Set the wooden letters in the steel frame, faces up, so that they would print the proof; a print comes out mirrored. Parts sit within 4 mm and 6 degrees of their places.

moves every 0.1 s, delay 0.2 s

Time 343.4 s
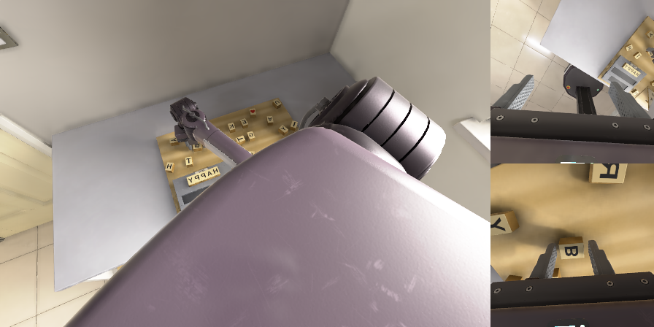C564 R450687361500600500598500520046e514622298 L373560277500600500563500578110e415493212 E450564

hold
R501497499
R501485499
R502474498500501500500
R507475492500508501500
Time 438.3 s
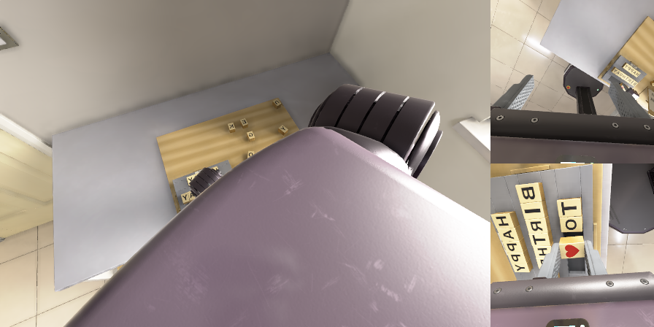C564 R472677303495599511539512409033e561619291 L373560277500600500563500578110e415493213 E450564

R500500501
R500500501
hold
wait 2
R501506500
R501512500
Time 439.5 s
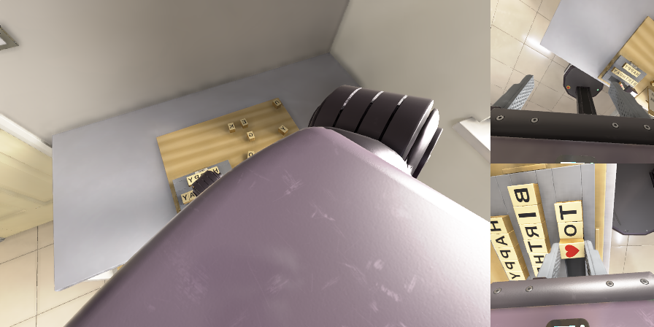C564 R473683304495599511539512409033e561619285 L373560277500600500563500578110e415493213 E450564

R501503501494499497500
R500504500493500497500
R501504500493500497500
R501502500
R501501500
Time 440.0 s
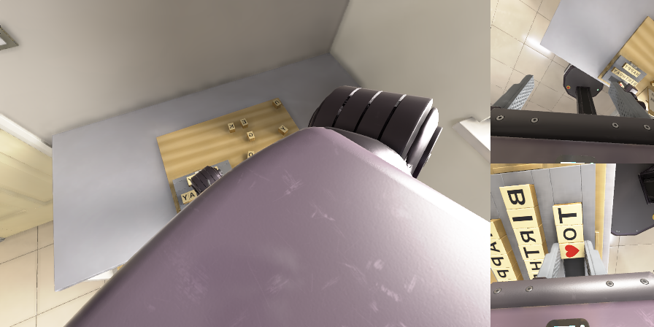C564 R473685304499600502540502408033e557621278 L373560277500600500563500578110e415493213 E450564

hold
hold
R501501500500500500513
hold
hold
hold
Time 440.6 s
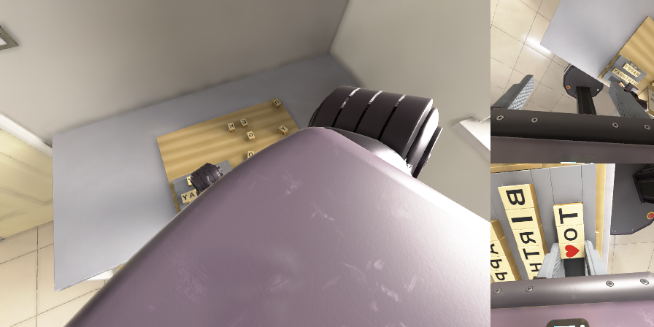C564 R473686304500600499540499408033e555621275 L373560277500600500563500578110e415493213 E450564

hold
hold
R501497499
R501487499
R501478501
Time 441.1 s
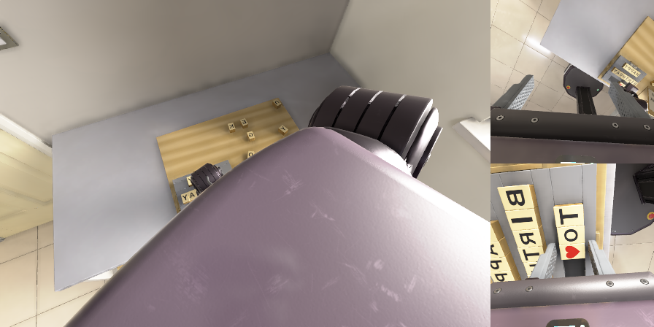C564 R473686304500600500540500408046e555621275 L373560277500600500563500578110e415493213 E450564

R506479512500499500500
R511486524500497500500
R518492537500496500500
R524495547500494500500
R528496551500493500500
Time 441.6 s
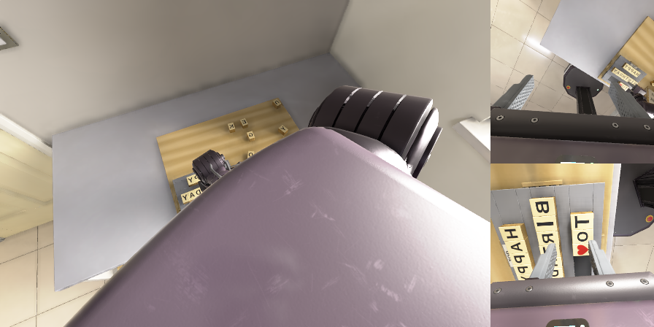C564 R476677312500600500543500410046e557621279 L373560277500600500563500578110e415493213 E450564

R531497553500493499500
R532497552501492499500
R533497549501492500500
R534499544500493500500
R535499541500494500500
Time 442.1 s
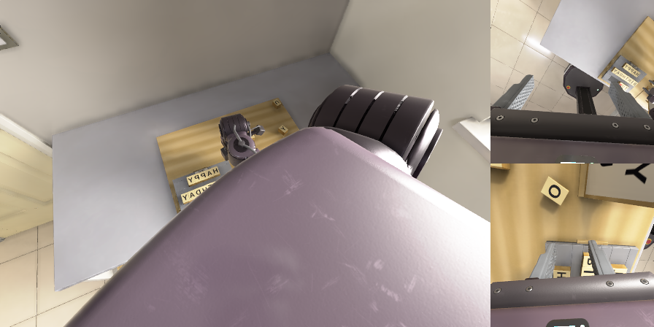C564 R492675340500600500555500417046e548622271 L373560277500600500563500578110e415493213 E450564

R538499541501494500500
R543500543501493500500
R547502542501493500500
R548502539501494499500
R548503536501495499500
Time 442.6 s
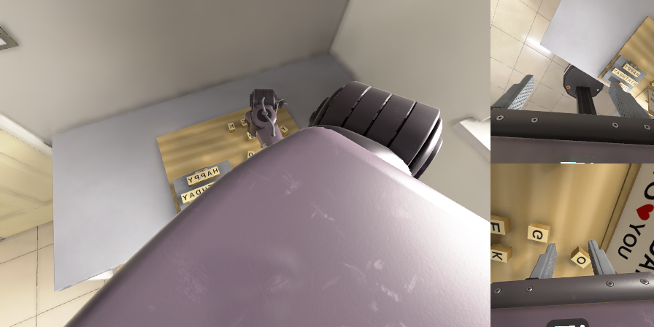C564 R513676365500600499565500424046e536625277 L373560277500600500563500578110e415493213 E450564

R545504533501496500500
R536505525501497500500
R525505516500498499500
R514503507500499499500
hold
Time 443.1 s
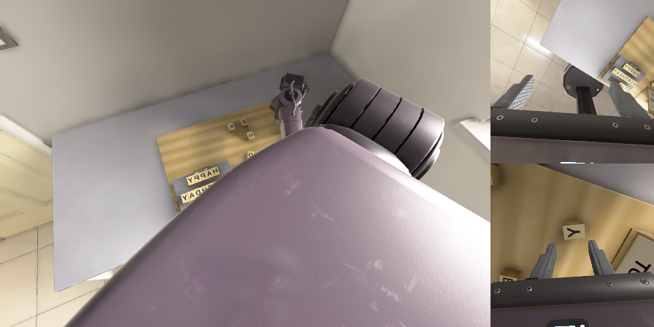C564 R535679382499600499571500430046e531625291 L373560277500600500563500578110e414493212 E450564

R500499499
hold
R500500499
R500506499
R500511499
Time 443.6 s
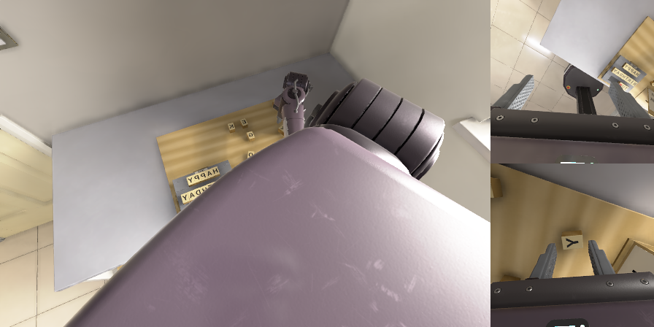C564 R538679383500600500572500430046e532625293 L373560277500600500563500578110e414493212 E450564

R500513499
R500513499
R500509498
R500505498
hold
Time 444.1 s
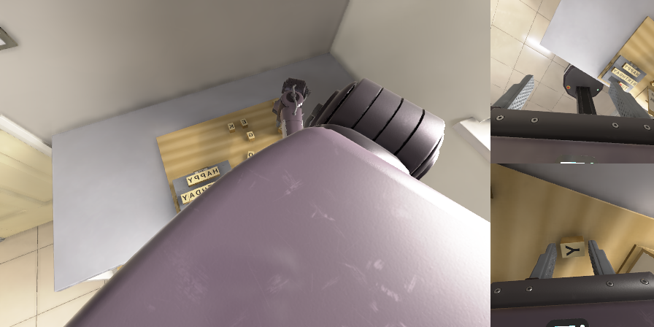C564 R538686383500600499572499430046e531625294 L373560277500600500563500578110e414493212 E450564

hold
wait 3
R500498498
hold
R500499498
hold
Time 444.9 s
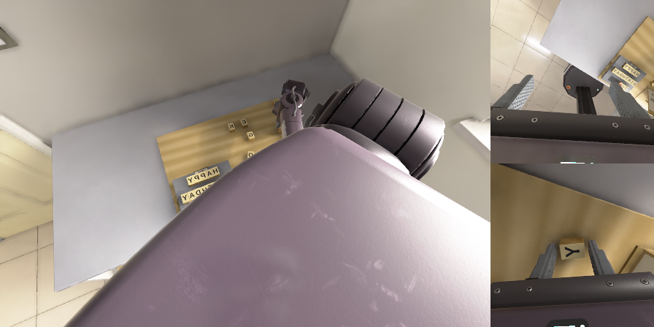C564 R538687383500600500572500430046e531625293 L373560277500600500563500578110e414493212 E450564

hold
R500499499500499500474
hold
hold
hold
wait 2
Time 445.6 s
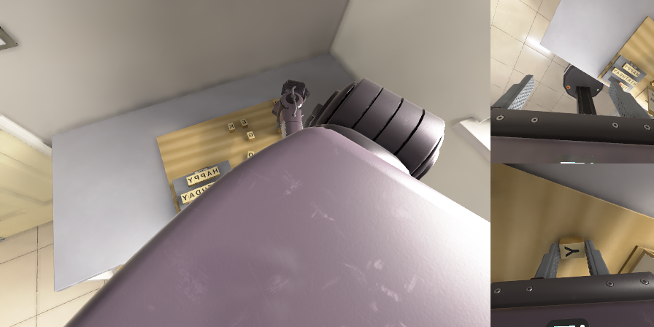C564 R538687383500600499572499431034e531625293 L373560277500600500563500578110e414493212 E450564

R500496499
R500485499
R499474497
R491474490501502500500
R480481482501503501500
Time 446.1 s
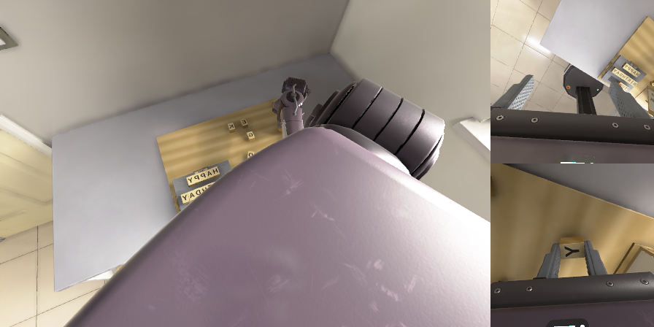C564 R537682383500600500572500431033e531625293 L373560277500600499563500578110e414493212 E450564

R467489472501504501500
R457495463501506501500
R452498458501507501500
R450498457501507502500
R451498456501507502500
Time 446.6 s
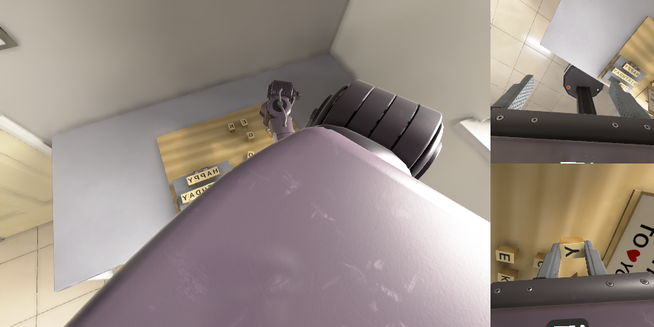C564 R521675369499600502566502425033e533625281 L373560277500600499563500578110e415493212 E450564

R453499456502507502500e517495476
R458499459502506502500e519494484
R462499460502506502500
R462500457502507502500
R460500451501507502500
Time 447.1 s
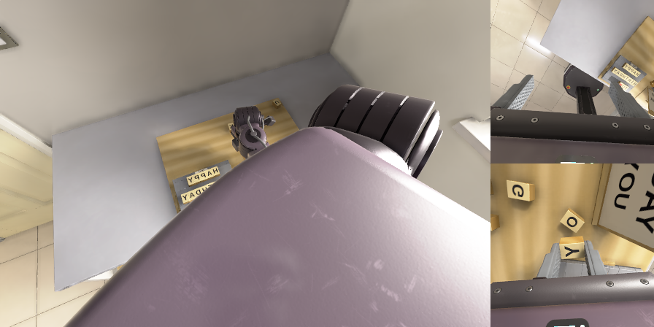C564 R496675346497600506556507417033e543623267 L373560277500600500563500578110e415493213 E450564

R461500447501506501500
R464501445502506501500
R468502446501506501500
R472503449501505501500
R479504460501504501500
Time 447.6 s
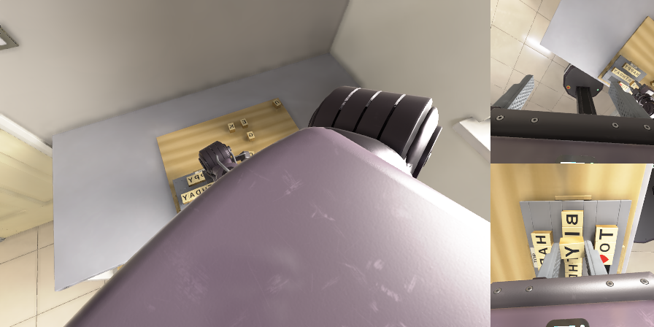C564 R475675317496599510545511411033e559620280 L373560277500600500563500578110e414493213 E450564

R486504472501503501500
R492502485
hold
hold
hold
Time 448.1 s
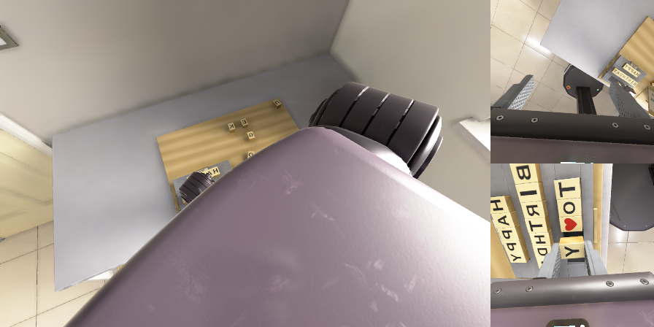C564 R467677301495599511539512409033e556620295 L373560277500600500563500578110e415493213 E450564

hold
hold
R500500501
hold
hold
hold
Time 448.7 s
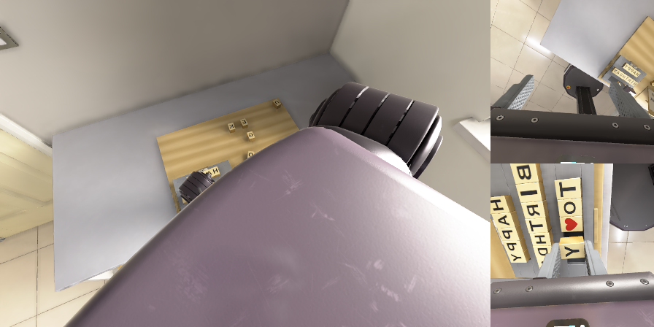C564 R467677301495599511539512409033e555620295 L373560277500600500563500578110e415493213 E450564

R501506500
R502512500
R502512500
R502509500
R503507499
